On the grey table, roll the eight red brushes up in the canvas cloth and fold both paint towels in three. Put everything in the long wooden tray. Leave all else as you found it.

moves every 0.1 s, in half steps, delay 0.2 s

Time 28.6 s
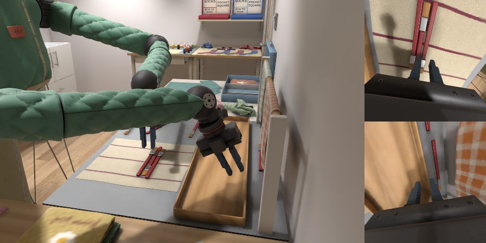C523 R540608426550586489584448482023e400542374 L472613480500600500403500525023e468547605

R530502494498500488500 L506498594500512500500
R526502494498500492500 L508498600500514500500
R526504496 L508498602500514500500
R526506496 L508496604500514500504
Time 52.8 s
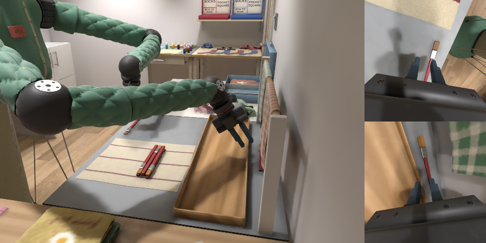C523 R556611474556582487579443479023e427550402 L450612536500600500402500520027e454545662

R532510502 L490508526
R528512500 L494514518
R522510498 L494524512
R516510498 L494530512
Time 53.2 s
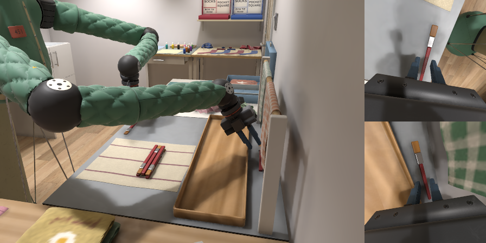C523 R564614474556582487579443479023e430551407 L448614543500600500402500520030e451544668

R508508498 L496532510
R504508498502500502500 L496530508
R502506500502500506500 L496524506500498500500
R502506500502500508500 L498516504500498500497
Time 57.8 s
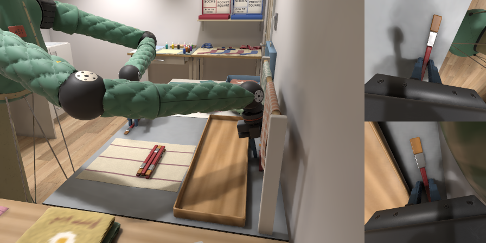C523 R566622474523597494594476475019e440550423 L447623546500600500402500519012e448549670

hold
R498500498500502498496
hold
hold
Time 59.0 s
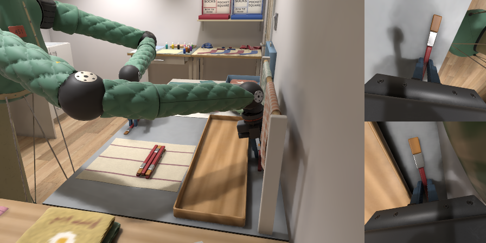C523 R566622474523597494594476475012e439550422 L447623545500600500402500519011e448549670

R498498500500500500497
R498498500500500500497
hold
R496498500500500498500
R496496500500500496500
R496492500498500494500
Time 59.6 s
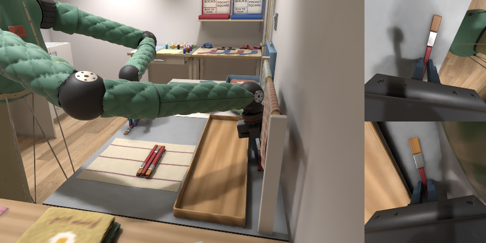C523 R566622474524597494594475475012e439550422 L447623546500600500402500519011e448549670

R498490500498500492500
R498486500498498490497
R496486498498500488497
R496486498498500486500
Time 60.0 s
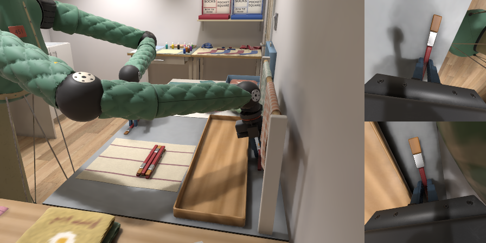C523 R566621474529596493592471475012e438550420 L447623546500600500402500519011e448549670

R496486500496500484500
R496484500496500480500
R494484502496500478500
R492484500494500476500
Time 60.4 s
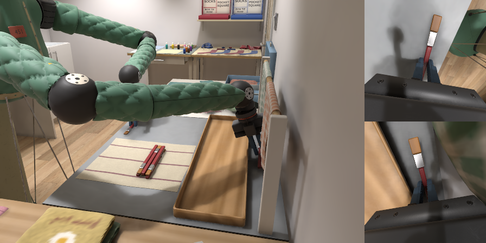C523 R566619474539591491588460476011e435550415 L447623545500600500402500519011e448549670

R492484502494500478500
R494484500496500484500
R494484502498500488500
R490484502
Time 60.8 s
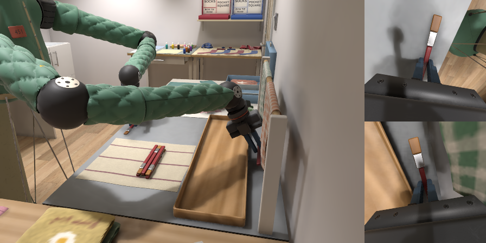C523 R565616474552584488581446478011e432551410 L447623545500600500402500519011e448549670

R484484502
R480482500500500502500
R476482502
R472482502502500502500
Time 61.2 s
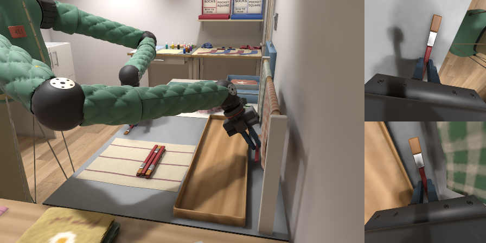C523 R562613474554583487580444478011e430550407 L447623545500600500402500519011e448549670

R468484502502500504500
R466486500
R464488504500498504500
R456492502500500506500e494496490
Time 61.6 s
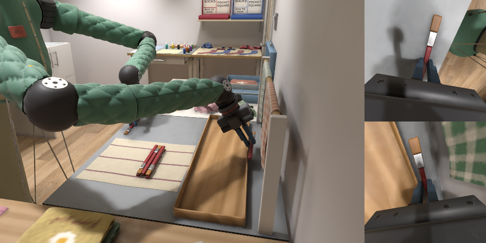C523 R557611474553584488581446477011e428549403 L447623545500600500402500519011e448549670

R450494500502500508500 L498496500
R440496496502500510500 L498492500
R428496496502498514500 L498488500
R418496492504498518500 L500482500
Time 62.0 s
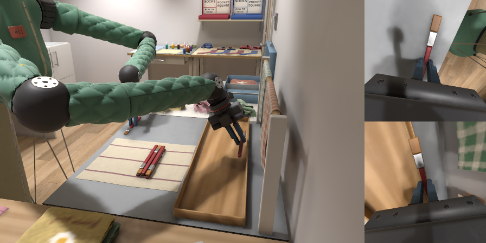C523 R547610475548587489584450477011e424548398 L447623545500600500402500519011e448549670

R412496492504500520500 L502476500
R404496488504500522500 L504472498
R400496488504498522500 L502472498
R398496486506498524500 L502476498
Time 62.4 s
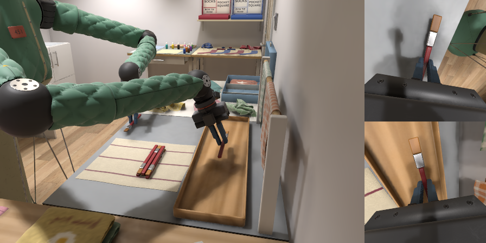C523 R529609473537593491590462477011e418547390 L448619545500600500402500519011e448547670

R398496488506498524500 L504478498e508484496
R400496488504498524500 L510482496
R402496488504498524500 L516484494
R408498490504498522500 L522490492
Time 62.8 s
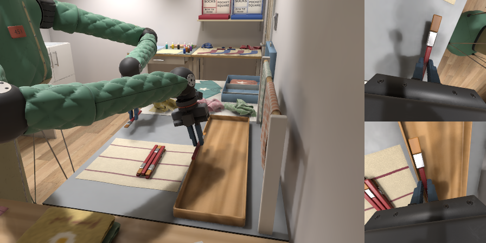C523 R506609469520598495595480478011e409545382 L449614544500600500402500519011e450544669

R414496490504498520500 L530488490500502500500
R424496492504500518500 L536488486
R432496492504500516500 L542488484
R444498496502500512500 L542488482
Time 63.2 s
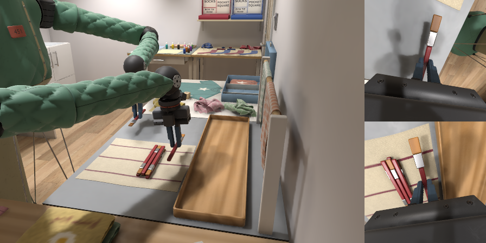C523 R491609467508600498597492478011e401544375 L455613542499600500402499520011e452543667

R456498496500500508500 L544490482500502498500
R466502500500500506500 L544490482
R474506502e500500500 L542492484
R478514502 L536492486
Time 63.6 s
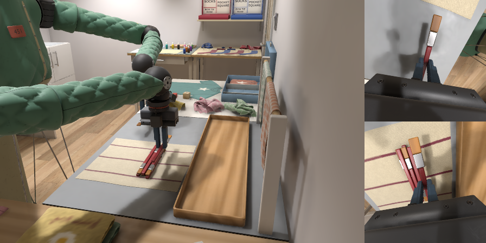C523 R482609466502600499598498478011e397544372 L464611538500600500402500521011e454541663

R482518502500500502500 L530494490
R482522502 L522494492
R486520502 L512494496498502500500
R488516502 L506496498
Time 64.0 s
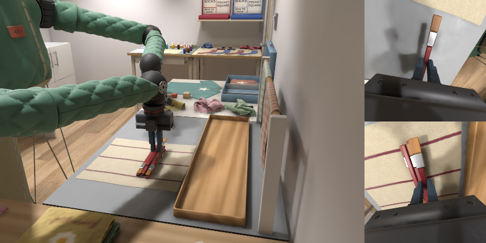C523 R478614466500600499598499478011e396545372 L471610535500600500402500521011e456541660

R492510502
R496504502
hold
hold
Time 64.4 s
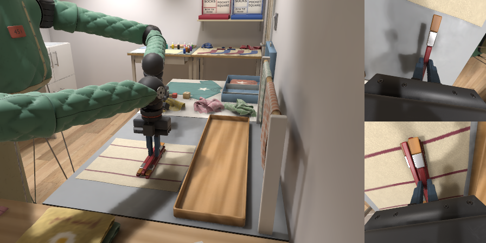C523 R477617466500600499598499478011e395546371 L472610535500600499402500521011e456540660

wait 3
R500498504 L498496504
hold
hold
R498496502
hold
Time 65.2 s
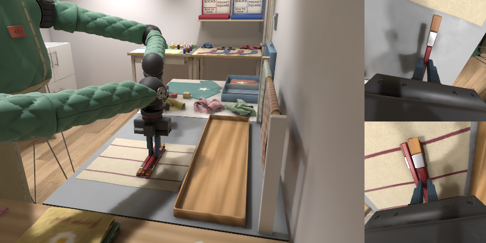C523 R477617467500600499598499478011e395546372 L472610535500600499402500521011e456540660

R498496502500500500509
hold
hold
hold
hold
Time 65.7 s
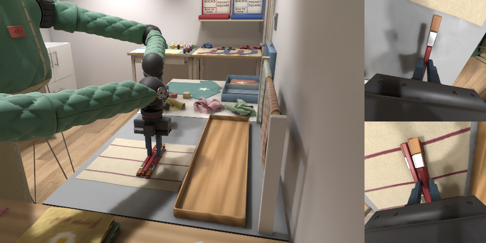C523 R477617467500600499598500478020e395546372 L472610535500600499402500521011e456540660

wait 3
R498490502
R498480500
R498470500
R500466500
R500468500
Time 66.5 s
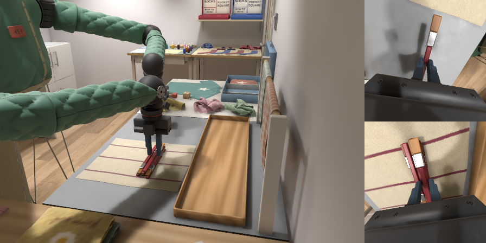C523 R477615466500600499598499478020e395545371 L472610535500600499402500521011e456540660

R500474496
R504484484
R508490468500500500506 L498498500
R512496446 L498498492
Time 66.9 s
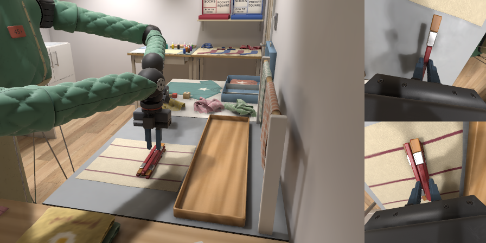C523 R477609465500600499598499478020e394543370 L472610535500600499402500521011e456540660

R518496426500500500512 L498496480
R522496406 L498496462
R526496396500500500506 L500496444
R528496392 L500496426e532502418
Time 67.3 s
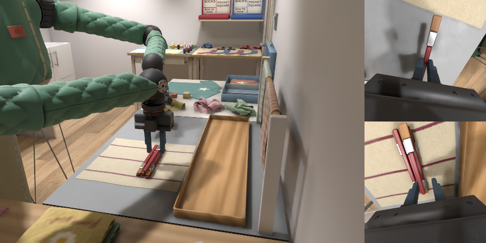C523 R481609453500600500598500478032e388540365 L472610532500600499402500521011e458541656

R526494394500500500505 L500494414e532504410
R522494404 L500492406
R520494416 L500494400
R514496440 L500494396
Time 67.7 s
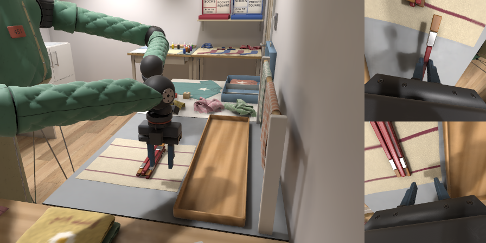C523 R487609428500600500598500478043e381536361 L473609513499600500402500521011e464542639

R510496460 L500494396
R504496484 L500494400
L500494404
L498492414
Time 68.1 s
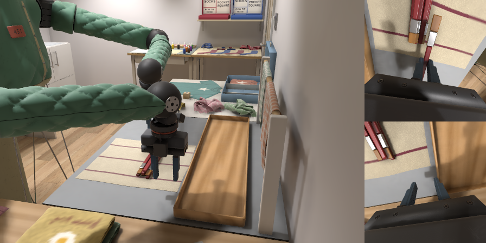C523 R490609418500600500598500478043e379535360 L473609492499600500402499521011e468543618

L498492426
L498494442
L498496454
L498502470
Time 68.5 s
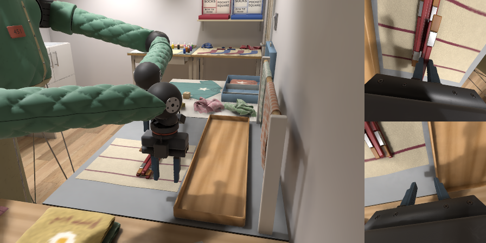C523 R490609419500600500598500478043e379535360 L473608477499600500402500521011e469544602

L498506480
L498512486
L498516490
L498522492
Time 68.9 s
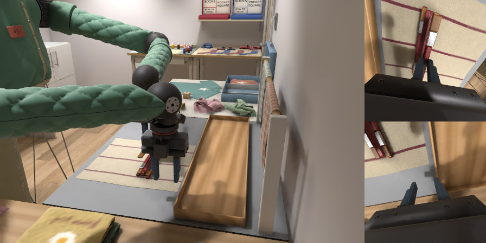C523 R490609419500600500598500478043e379535360 L473609470500600500402500521011e469545597

L498520492
L498514494
L498508496
L498504500
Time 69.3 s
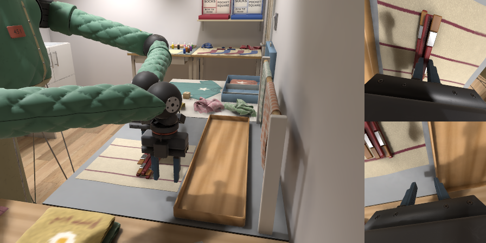C523 R490609419500600500598500478043e379535360 L473614468500600500402500521011e468547594

hold
hold
hold
L496496502500500500509
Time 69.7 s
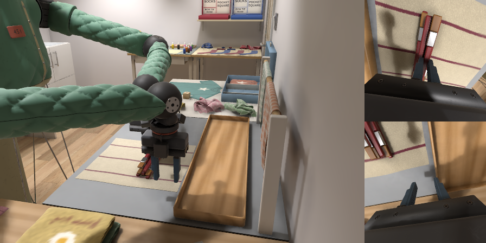C523 R490609419500600500598500478043e379535360 L473615468500600499402500521011e468547594

hold
hold
hold
hold
hold
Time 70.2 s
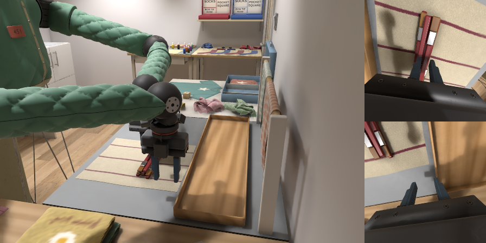C523 R490609419500600500598500478043e379535360 L473615468500600500402500521020e468547594

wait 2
L500490502
L500484502
L500474502
L500470504
L502470504
L502478506
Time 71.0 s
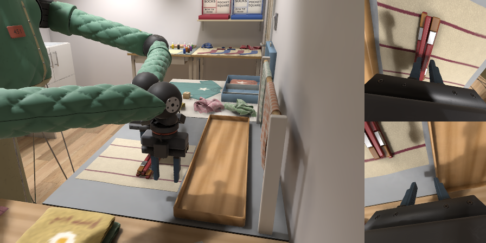C523 R490609419500600500598500478043e379535360 L473612468500600499402500521020e469545595

L508486510
L518494516500500500505
R500496508 L530500524
R500498516 L542500532500500500510
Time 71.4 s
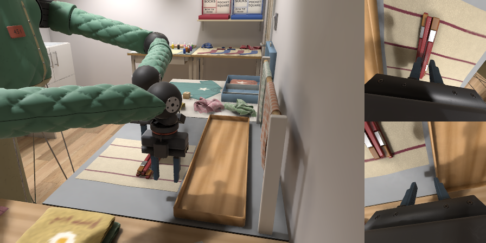C523 R490609419500600500598500478043e379535360 L475608469500600500402500521020e469544596

R502500530e528506514 L552500538
R502502540 L558500540500500500505
R504504546 L558502540
R504506548500500500497 L560502542500500498503
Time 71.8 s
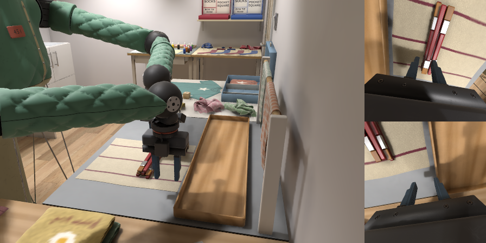C523 R490609424500600500598500478043e382536361 L485609476499600500402499522035e470543602

R504508550 L556504538
R504506546 L550504534
R502506536 L538504526
R500508528 L528504518
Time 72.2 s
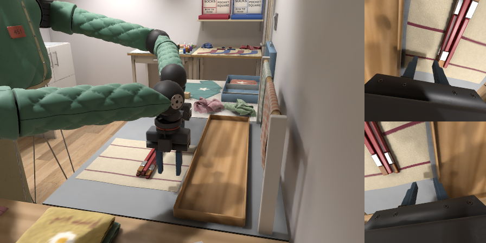C523 R491611432500600500598500478040e386538364 L496611483500600500402500521038e470542607

R500512516 L518508512
R500514510 L508512506
R500516506 L504518504
R498518506 L504524504
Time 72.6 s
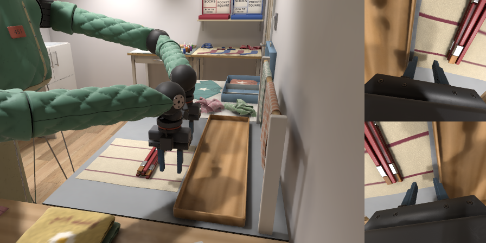C523 R492614436500600500598500478040e389540366 L502613486500600500402500522038e469542608

R498520506 L504526504
R498518506 L502524504
R500514504 L500516502
R500508502 L500510502
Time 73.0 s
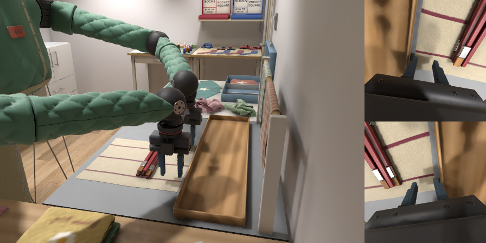C523 R492619438500600500598500478040e389542367 L503619487500600500402500521038e469545608

hold
L498500502
hold
hold
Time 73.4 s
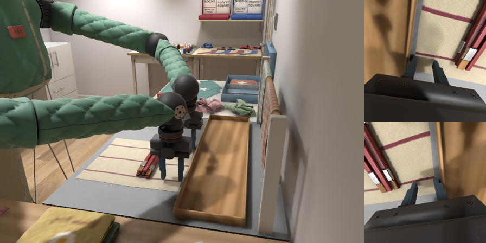C523 R492620438500600500598500478040e389543367 L503620487500600500402500522038e469546608

R498498502 L498498502
R496500502 L498500502
R496504502 L498504502
R496506502 L498506502
R496508502 L498508502
